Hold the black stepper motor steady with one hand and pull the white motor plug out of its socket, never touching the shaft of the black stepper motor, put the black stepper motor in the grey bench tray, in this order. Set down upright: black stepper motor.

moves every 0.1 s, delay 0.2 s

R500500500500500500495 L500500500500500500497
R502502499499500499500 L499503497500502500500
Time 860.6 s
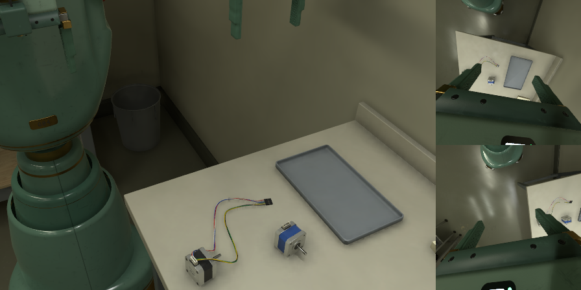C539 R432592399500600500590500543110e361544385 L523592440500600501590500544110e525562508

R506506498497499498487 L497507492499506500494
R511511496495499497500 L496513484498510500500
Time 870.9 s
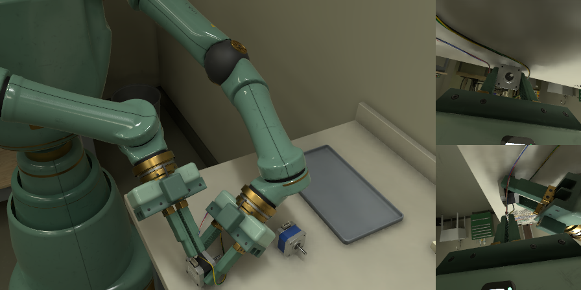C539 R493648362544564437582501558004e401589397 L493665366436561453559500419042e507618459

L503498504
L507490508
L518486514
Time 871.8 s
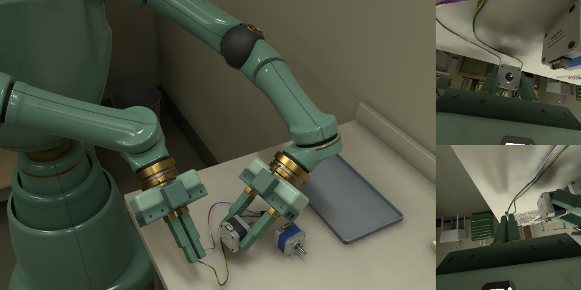C539 R494652362544565438582500558004e401591398 L509654378437562454559500419042e515614469

R500520500501500501500 L528492524499484501500e514496542
R500516500 L528498523499482500500
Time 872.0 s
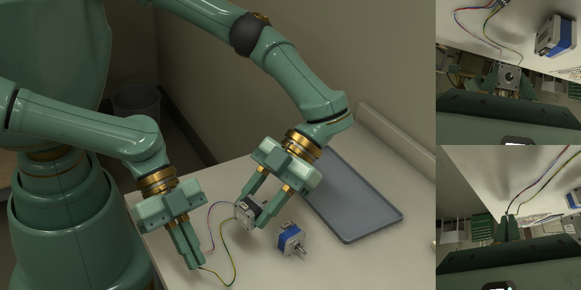C539 R493657362543566438582500558004e402594399 L515648383441562449565500424042e520611476

R499512501501500500500 L528499524500482500500
R499506501 L528499524500482500500
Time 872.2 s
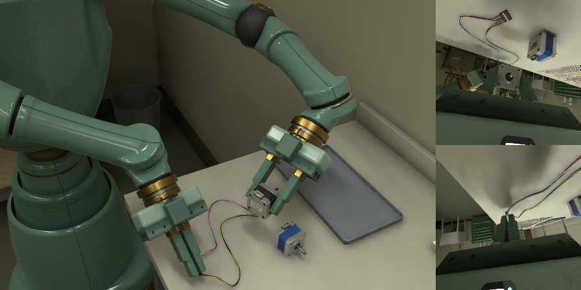C539 R494660362543566439582501558004e403598401 L520647387445562444572500430042e523610485

R499502500500500500519 L529499524500482500500
L529499524500482501500
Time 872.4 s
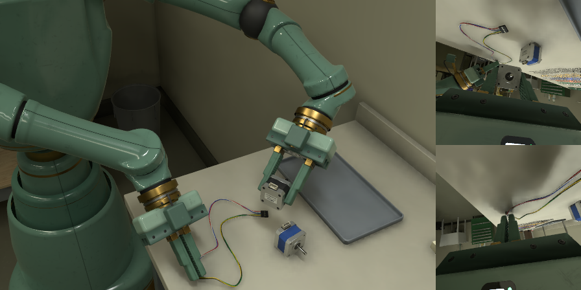C539 R494664362543567439582500558004e403600402 L527647393456562435583500444042e525609494

L528499525500481501500
L528499525499481500500
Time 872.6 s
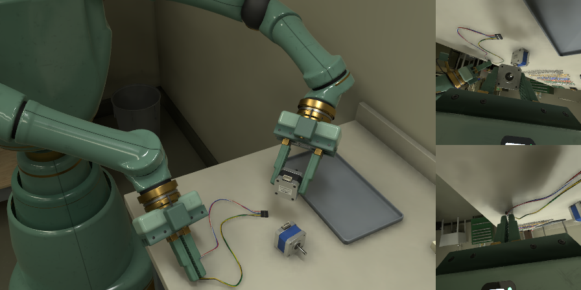C539 R494664362543567439581500558018e403600402 L534647398465562430590500455042e526607502

R499497501 L528499525499482500500
R499488501 L528500525500483500500
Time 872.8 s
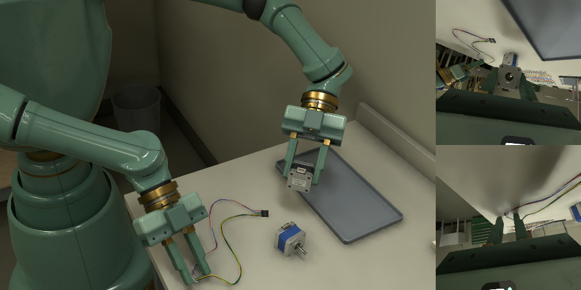C539 R494664362543567439582500558023e403600402 L540647404476562425595500469042e526605509

R498478501 L527503524500484500500
R492470506 L523513521500489500500
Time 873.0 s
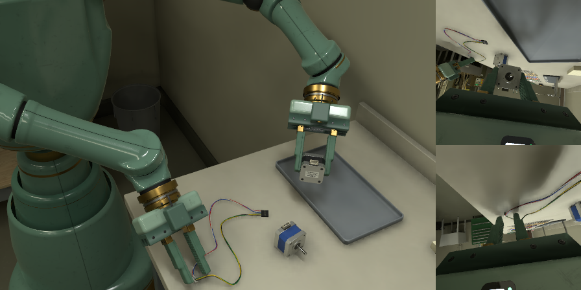C539 R493663362543567439582500558023e403600402 L546647409486561422598500482042e526601516

R486466512 L517524517500494500500
R482467514e485469481 L512527512
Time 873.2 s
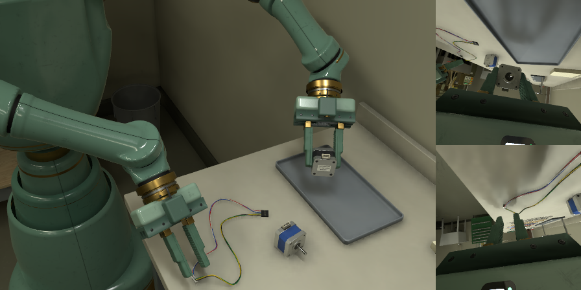C539 R493658363543567439582500558023e402596400 L552649414494561421600500493042e526598520

R482470515 L508524509
R486477512 L504519506
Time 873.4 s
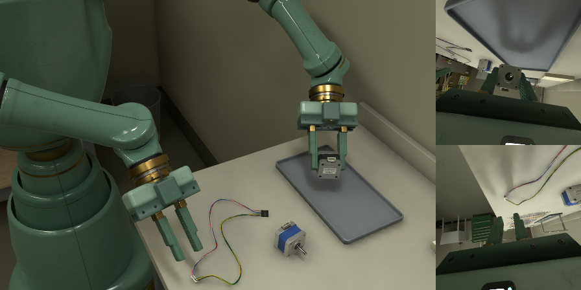C539 R490650366543566439581500558023e399589396 L556655417497562421600500496042e525599522

R490485508 L501514503
R494492504 L501510501
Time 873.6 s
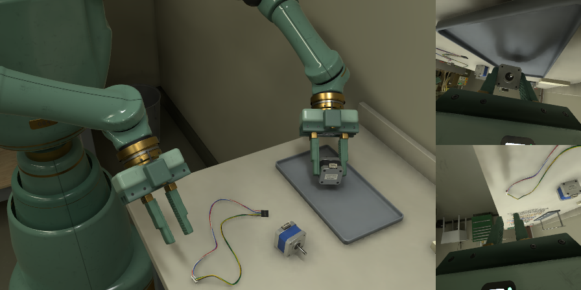C539 R486644369543566439581500558023e396583392 L557660419497562421600500496042e525601521

R498497502 L500507500e501501497
L499504500
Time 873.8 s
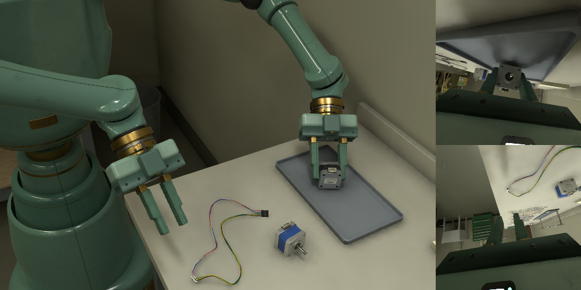C539 R485642370543566439581500558023e394579391 L557662419497562421600500496042e525603521

hold
L499503501501500500500
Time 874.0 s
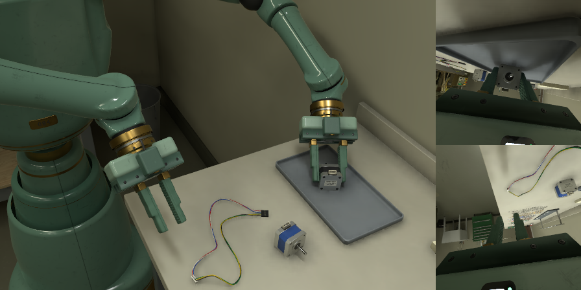C539 R484641370543567439581500558023e394579391 L558664419497561421600500496042e525603520

hold
hold
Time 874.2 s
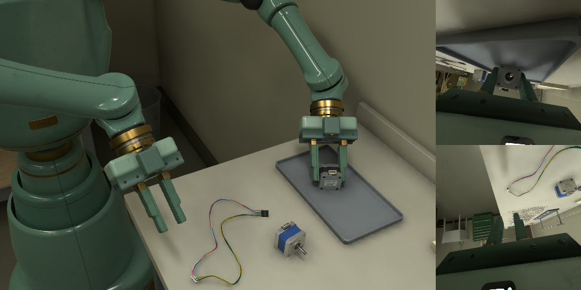C539 R484641370543567439582500558023e394579391 L558664419497561421600500497042e525603520

L499502500501500500518
hold
L499501500
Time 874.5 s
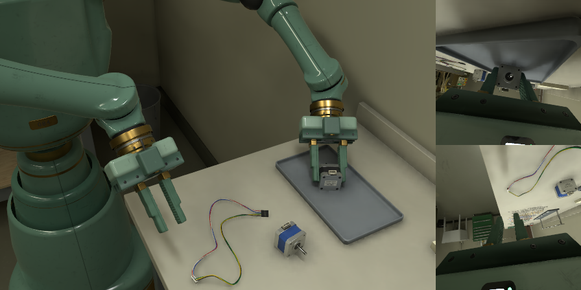C539 R484641370543567439582500558023e394579391 L558664419497561421600500497042e525603520

L499497501
L499490506
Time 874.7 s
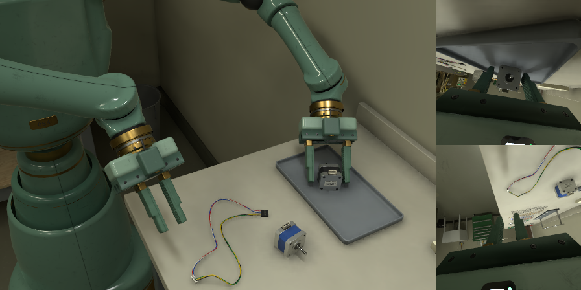C539 R484641370543567439581500558023e394579391 L558664419497562422600500497060e525603520

L500482510
L500474514
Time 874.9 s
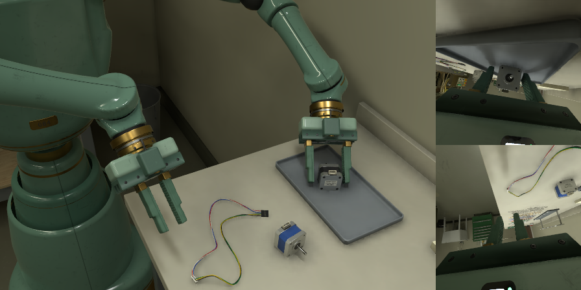C539 R484641370543567439581500558023e394579391 L557664419497562422600500497060e525603520

L500470516
L500468518
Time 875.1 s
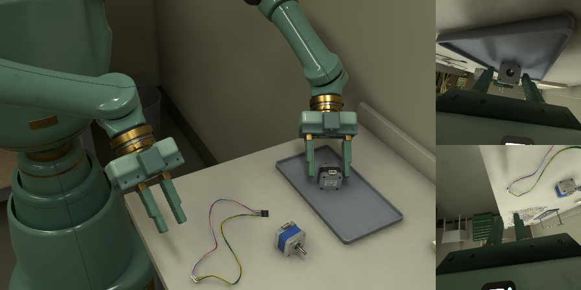C539 R484641370543567439581500558023e394579391 L558660421498562422600500497060e525600523

L500468517
L499474514
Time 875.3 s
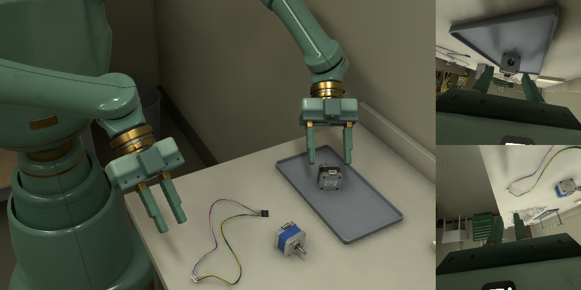C539 R484641370543567439581500558023e394579391 L558656424498562422600500497060e525594526

L499482509
L500491505
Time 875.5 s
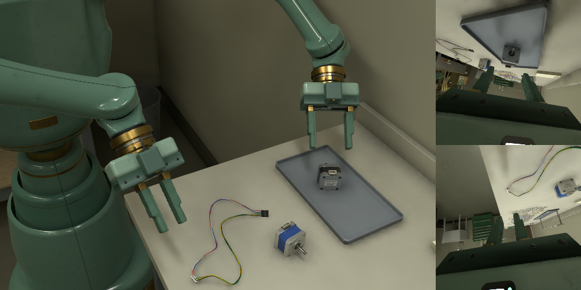C539 R484641370543567439581500558023e394579391 L558647428498562422600500497060e524588530

L500496501
hold
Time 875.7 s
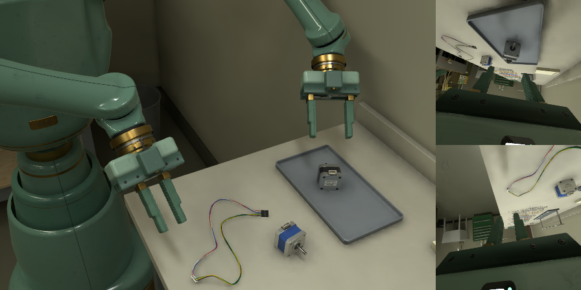C539 R484641370543567439582500558023e394579391 L558643430498562422600500497060e523585532

hold
hold
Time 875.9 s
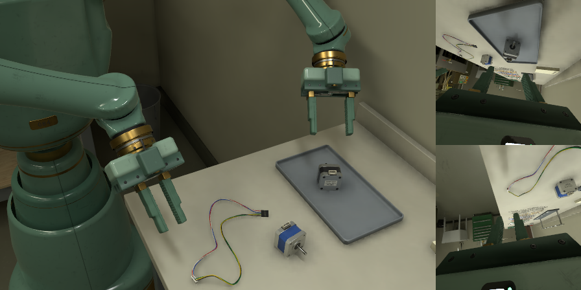C539 R484641370543567439582500558023e394579391 L558643431498562422600500497060e523584532

hold
hold
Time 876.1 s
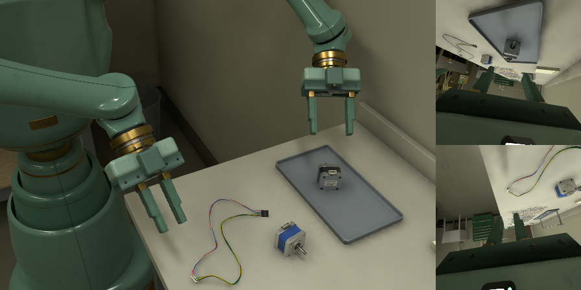C539 R484641370543567439582500558023e394579391 L558642431498562422600500497060e523584532

hold
hold
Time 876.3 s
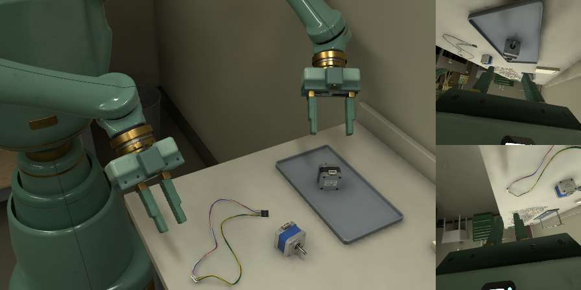C539 R484641370543567439581500558023e394579391 L558642431497562422600500497060e523585532

hold
hold
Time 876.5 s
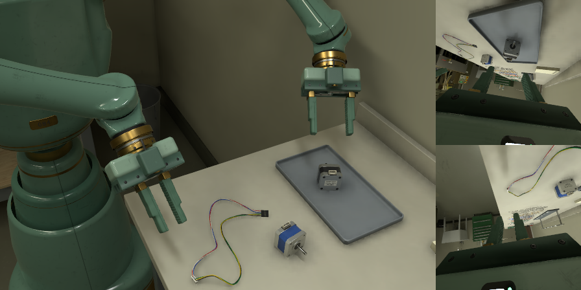C539 R484641370543567439581500558023e394579391 L558642431497562422600500497060e523585532

done
